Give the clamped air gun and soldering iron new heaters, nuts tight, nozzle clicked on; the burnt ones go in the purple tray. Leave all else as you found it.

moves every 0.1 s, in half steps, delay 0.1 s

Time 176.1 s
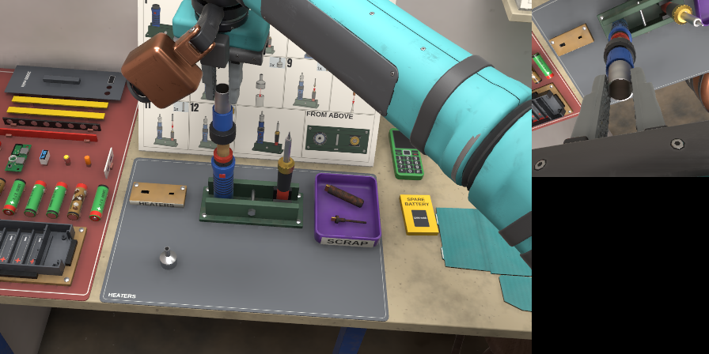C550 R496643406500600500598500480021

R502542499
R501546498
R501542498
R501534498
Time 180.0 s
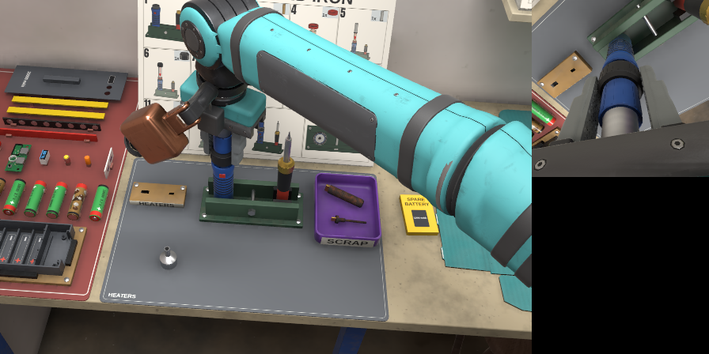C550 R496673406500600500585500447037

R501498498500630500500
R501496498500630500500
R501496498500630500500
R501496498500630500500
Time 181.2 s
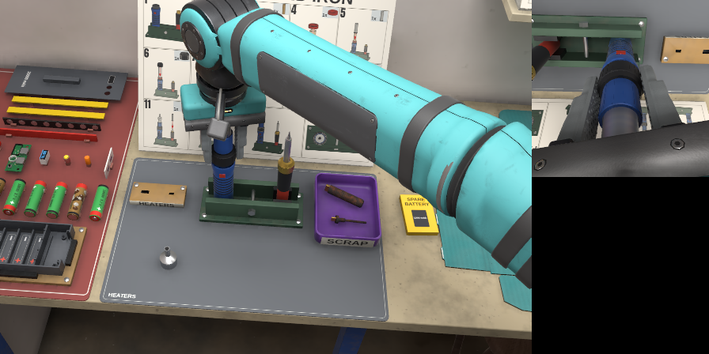C550 R496673406500600500401500489037

R500496500500630500500
R500496500500622500500
R502496501498612499500
R502496501498584499500
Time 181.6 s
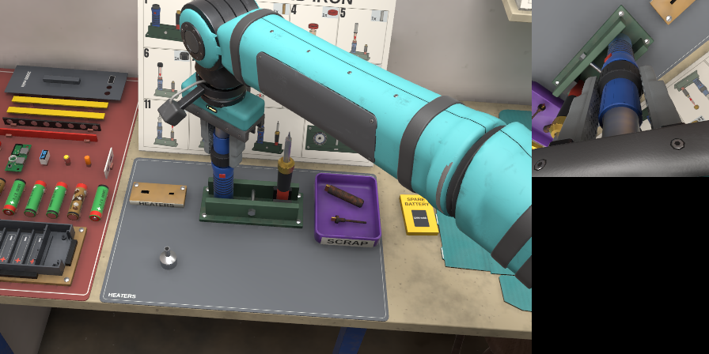C550 R496673406500600500423500564037

R502494501500548500500
R502494501500518500514
hold
hold
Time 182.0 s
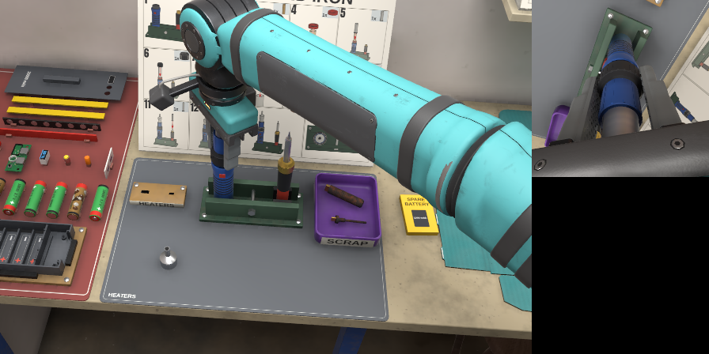C550 R496673406500600500445500584047

hold
R501498498500480500500
R501498498500448500500
R501498498500412500500
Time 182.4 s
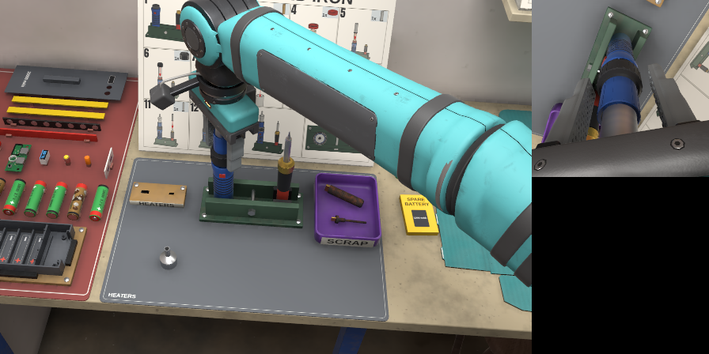C550 R496673406500600500440500580051

R502498499500388500500
R502498499500376500500
R502498499502372501500
R501498498502370501500
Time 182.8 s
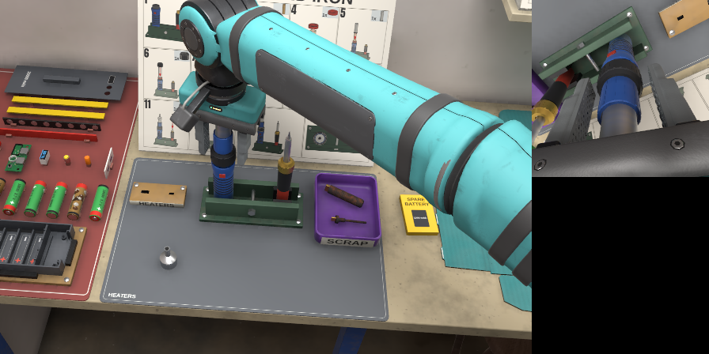C550 R496673406501600499403501522051

R501498498499370502500
R501496498499370502500
R502498499499370502500
R502496499501370502500
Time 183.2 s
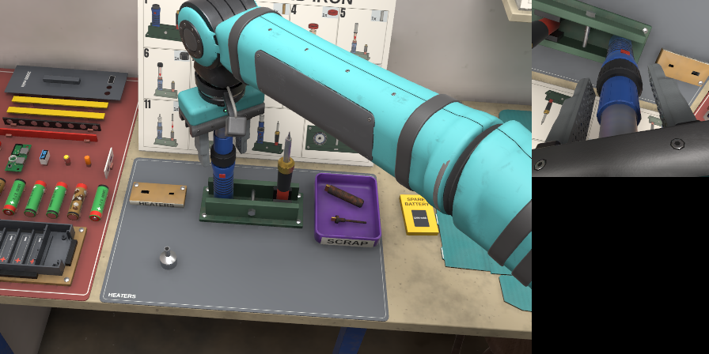C550 R496673406500600500417500444051

R502498499500370500500
R502498499500370500500
R501498498500370500500
R501496498499372502500
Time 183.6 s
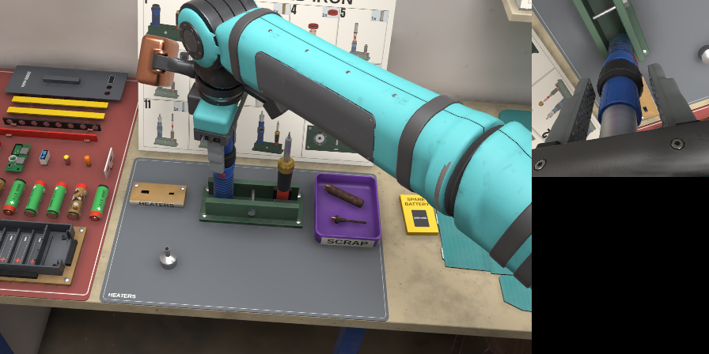C550 R496673406501600500486500401051

R500496500499372502500
R502498501498370501500
R502498501498370499500
R502498499500370500500
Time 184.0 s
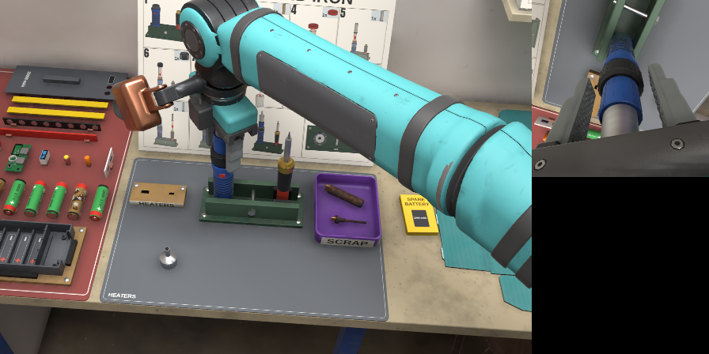C550 R496673406500600500563500422051

R501498498500370500500
R501496498500376500500
R501498498500388500500
R502498499500416500500
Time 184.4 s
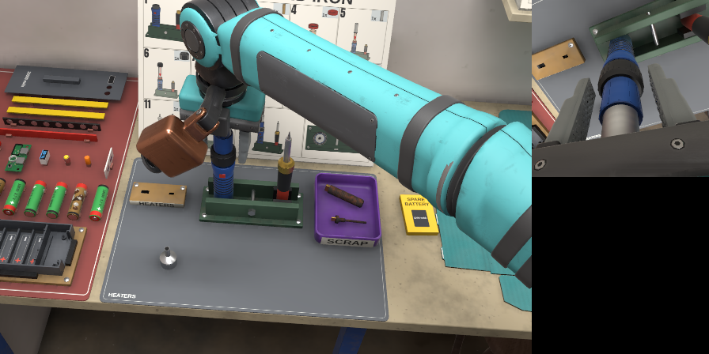C550 R496673406500600500600500491051

R502498499500454500500
hold
hold
R501496498500500500476
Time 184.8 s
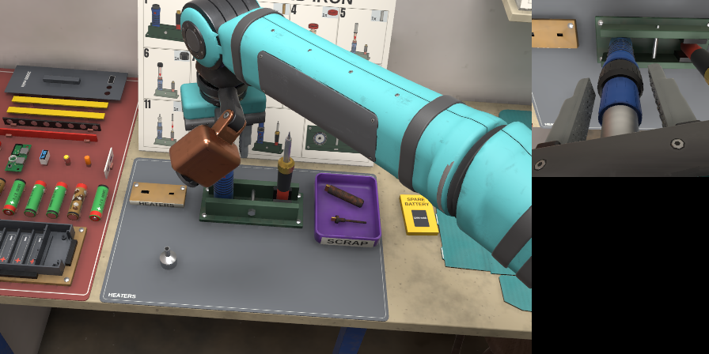C550 R496673406500600500598500520051

hold
hold
hold
R501498498500520500500
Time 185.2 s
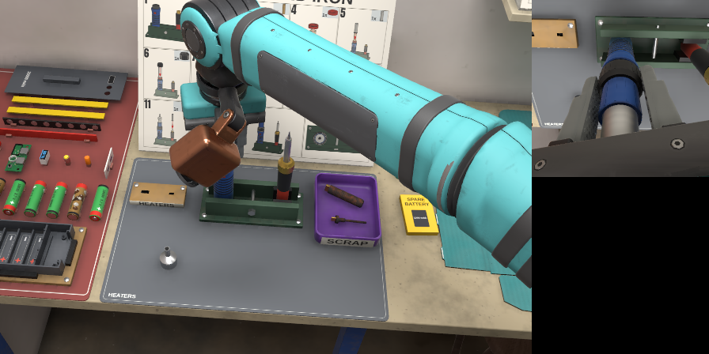C550 R496673406500600500598500520037

R501498498500552500500
R501498498500586500500
R501498498500610500500
R501498498500624500500
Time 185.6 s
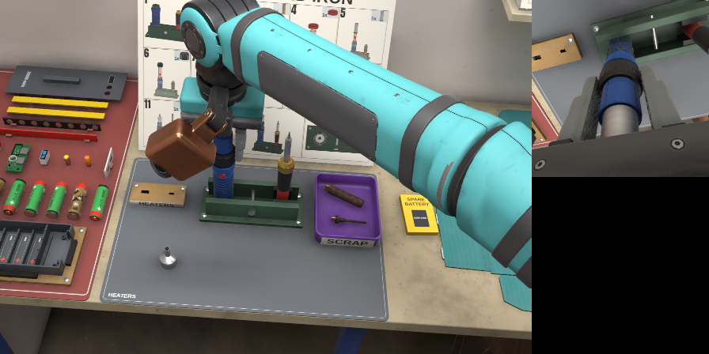C550 R496673406500600500599500484037

R501498498500630500500
R501498498500630500500
R501498498500630500500
R501498498500630500500
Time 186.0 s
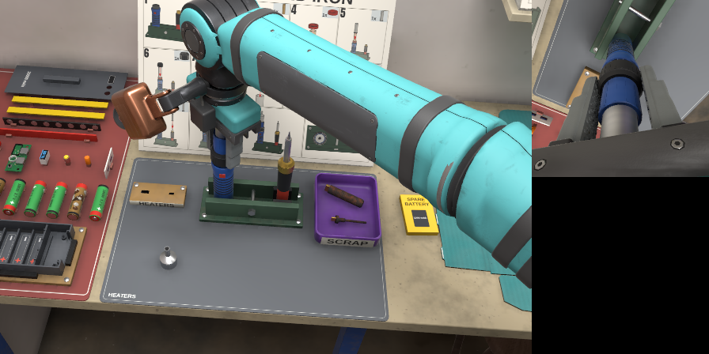C550 R496673406500600501556500417037

R501496498500630500500
R501496498500630500500
R501496498500630500500
R501496498500630500500
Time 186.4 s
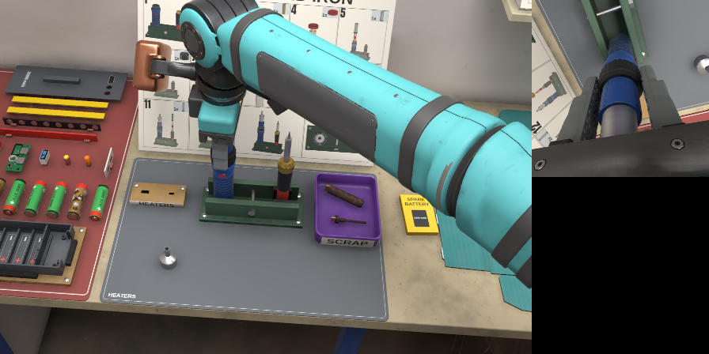C550 R496673406500600501478501403037

R501496498500628500500
R500496500500628500500
R500496500500630500500
R500496500500630500500
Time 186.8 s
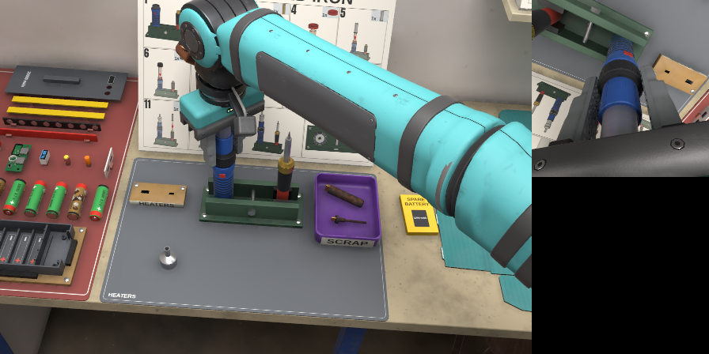C550 R496673406500600500414500450037

R500496500500630500500
R500496500500630500500
R501496498500630500500
R501496498500630500500
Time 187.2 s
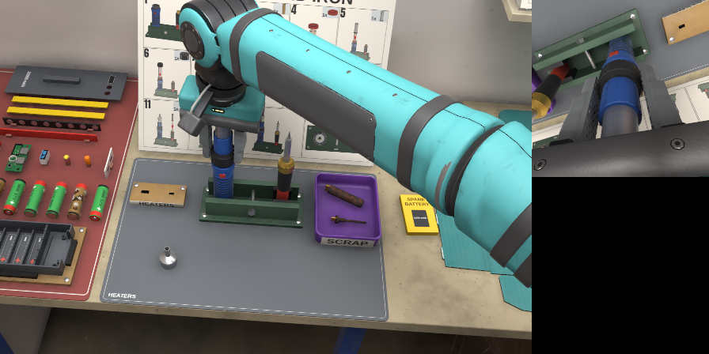C550 R496673406500600500404500530037

R501496498500630500500
R501496498500630500500
R502496501500630500500
R502496499500624500500
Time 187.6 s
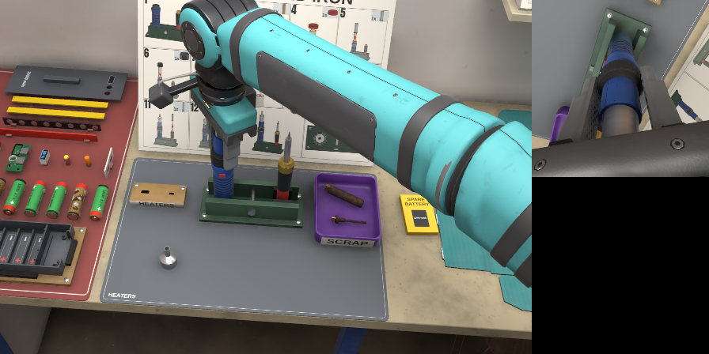C550 R496673406500600500457500590037

R502494499500612500500
R501494498500584500500
R501494498500546500500
R501494498500518500500
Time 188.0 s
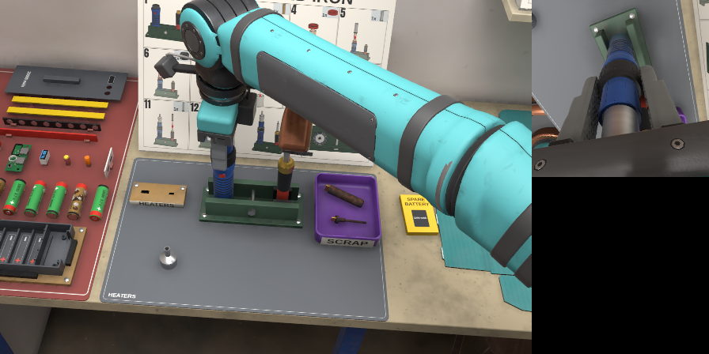C550 R496673406500600500520500598037

hold
hold
hold
R502494499500500500513
hold
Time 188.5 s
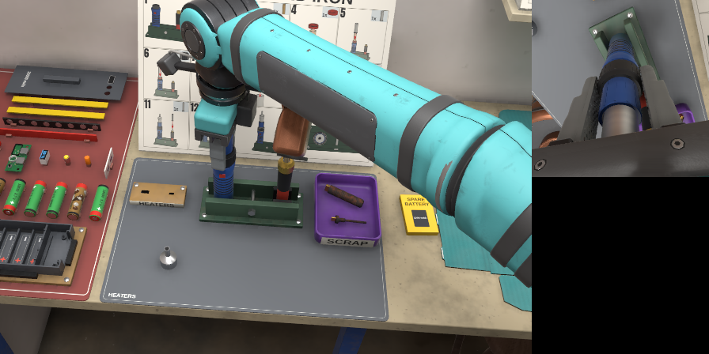C550 R496673406500600500524500597037

hold
hold
R500500500500486500500
R500498500500462500500
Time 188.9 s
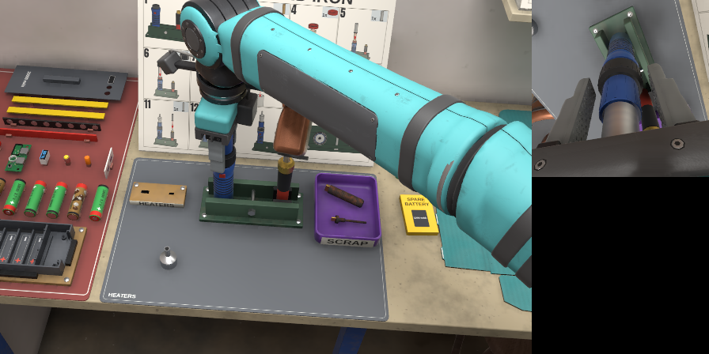C550 R496673406500600500524500597050

R501498498500428500500
R501498498500400500500
R502498499500380500500
R502498499500372500500
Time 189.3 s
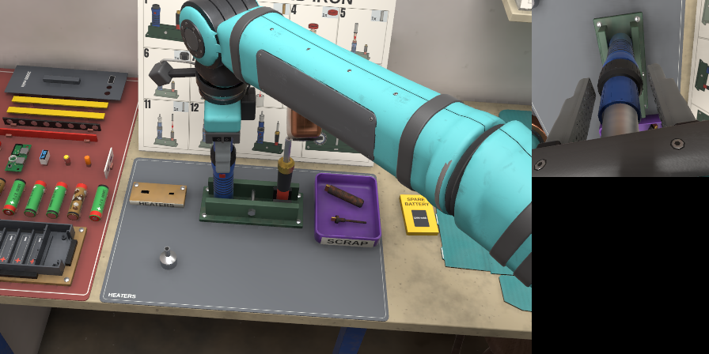C550 R496673406500600500486500599050

R502498499500370500500
R501498498502370501500
R501498498501370502500
R501496498501370502500
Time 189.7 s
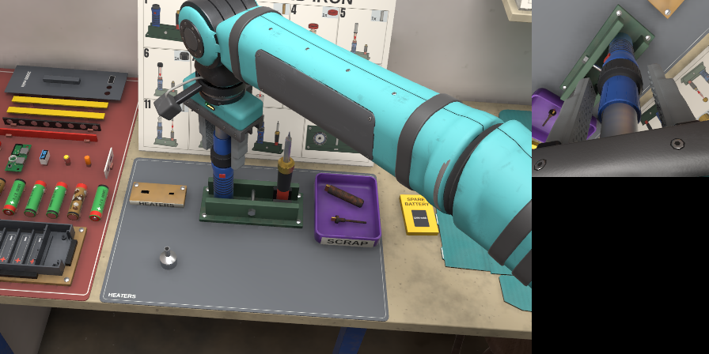C550 R496673406501600499418501558050

R502496499499370502500
R502498499500370500500
R502498499500372500500
R500498500501372502500
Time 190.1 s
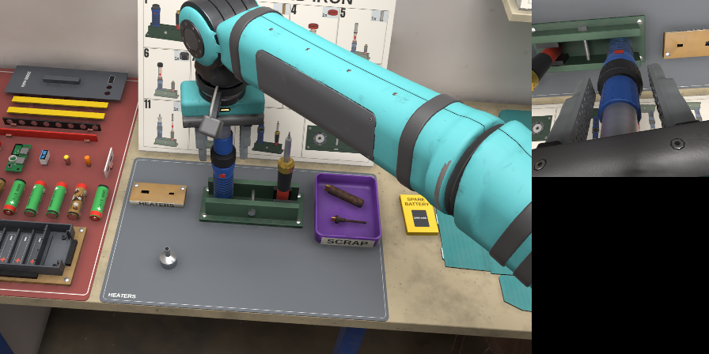C550 R496673406500600500402500479050

R500496500499370502500
R502498499499370502500
R502498499500370500500
R502498499499370502500
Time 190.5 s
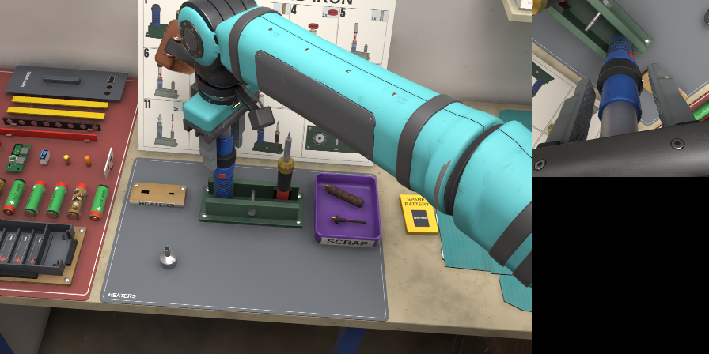C550 R496673406501600500449500414050

R501496498499370502500
R501498498499372502500
R501498498500372500500
R502498499500370500500
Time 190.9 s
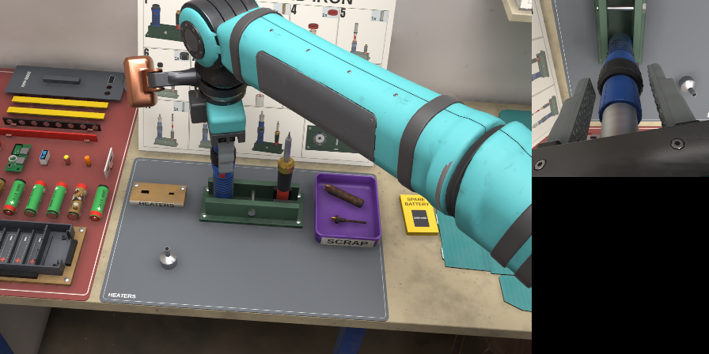C550 R496673406500600500529500404050

R502496501500370500500
R502496501498370499500
R500496500498382499500
R501498498498400499500
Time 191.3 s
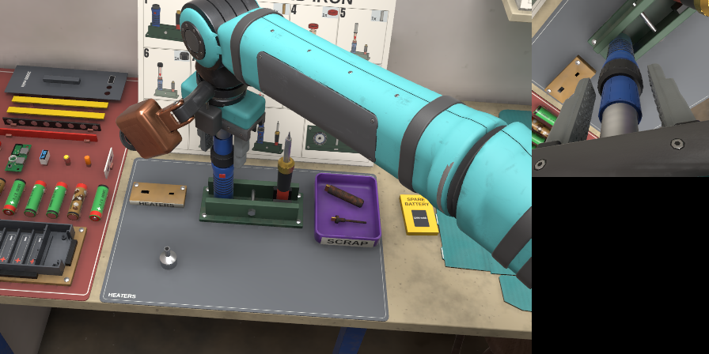C550 R496673406500600501590500456050

R501498498500432500500
R502498499500464500500
hold
hold
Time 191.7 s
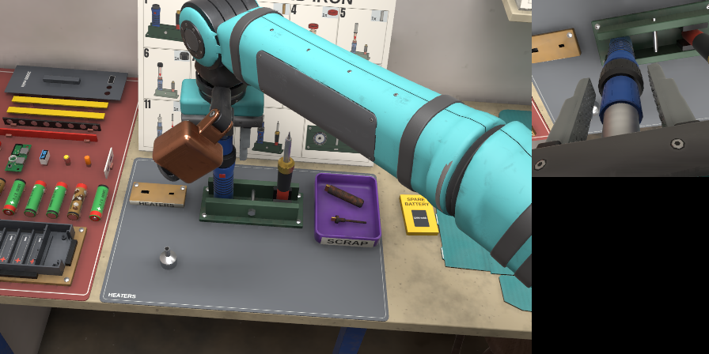C550 R496673406500600500600500504050

R501498498500502500477
hold
hold
hold
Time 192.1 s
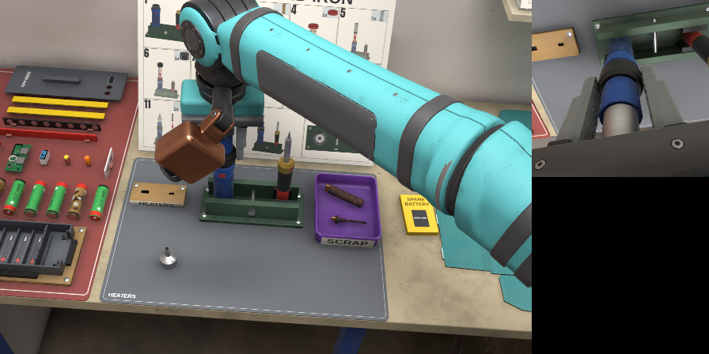C550 R496673406500600500600500504036

R501498498500514500500
R501498498500540500500
R501498498500574500500
R501498498500604500500
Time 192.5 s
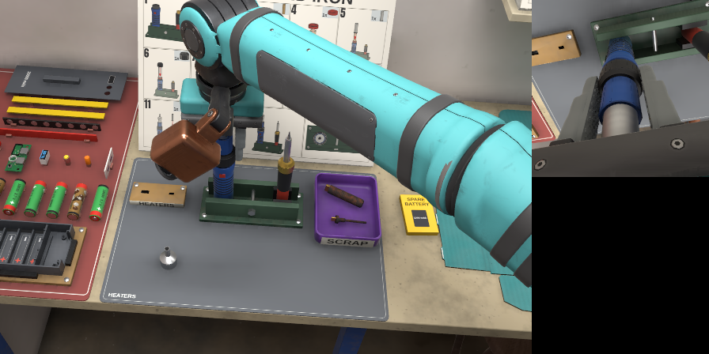C550 R496673406500600500600500495036

R501498498500622500500
R501498498500628500500
R501496498500628500500
R501496498500630500500
